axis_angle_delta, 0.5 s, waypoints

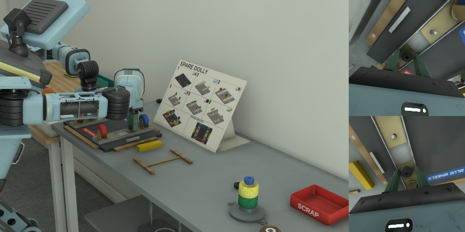R 537 37 47, -1 -1 -100, -17 99 -1, 40. L 403 218 46, 0 0 -100, 74 -67 0, 40. Base. Camera -17 -1820 809, 35 87 -35, 93 -37 0

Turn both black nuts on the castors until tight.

right position: 0.1 0.0 0.0; rotation: 0.01 0.01 1.00 24.4; gripper: 0.0
left position: 0.1 -0.1 0.0; rotation: 0.00 0.00 1.00 24.3; gripper: 0.0
base: 0.0 0.0 0.0
